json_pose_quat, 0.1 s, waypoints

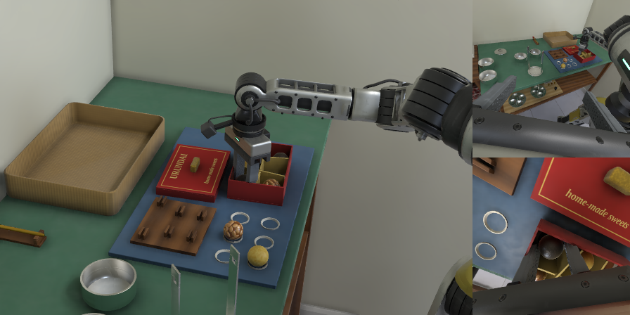R 56 -623 41, 0 0 -100, -23 -97 0, 40. L 271 91 385, 6 -91 -41, -100 -3 -8, 110. Base. Camera 941 270 878, -59 -61 -53, -74 67 5
{"right": {"position": [0.056, -0.623, 0.041], "rotation": [0.002, -0.994, 0.113, 0.001], "gripper": 0.040}, "left": {"position": [0.271, 0.091, 0.385], "rotation": [0.353, 0.587, -0.601, 0.413], "gripper": 0.110}, "base": [0.000, 0.000, 0.000]}

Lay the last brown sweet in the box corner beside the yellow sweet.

{"right": {"position": [0.058, -0.621, 0.075], "rotation": [0.002, -0.994, 0.108, 0.000]}, "left": {"position": [0.272, 0.091, 0.385]}}
